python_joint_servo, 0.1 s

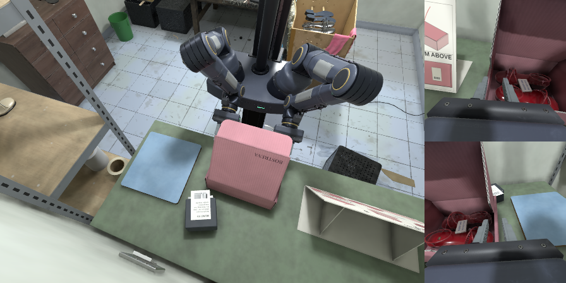R joints -21 65 11 139 35 -92 165, 421 -56 140, 90 1 -43, 1 -100 -1, 30. L joints 8 56 -2 149 2 -92 162, 418 205 139, 90 4 -44, 6 -100 3, 32. Torso joints 583. Base. Camera 880 119 933, -47 -22 -85, -35 94 -5
right.servo_j([-0.374, 1.142, 0.188, 2.431, 0.617, -1.605, 2.876])
right.gripper.move(0.030)
left.servo_j([0.139, 0.974, -0.034, 2.599, 0.027, -1.602, 2.834])
left.gripper.move(0.032)
torso.move(0.583)
base.move(0.000, 0.000, 0.000)

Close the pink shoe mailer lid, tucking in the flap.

right.servo_j([-0.238, 0.989, 0.216, 2.484, 0.500, -1.398, 2.689])
right.gripper.move(0.000)
left.servo_j([0.085, 0.915, 0.098, 2.643, 0.260, -1.570, 2.701])
left.gripper.move(0.050)
torso.move(0.582)
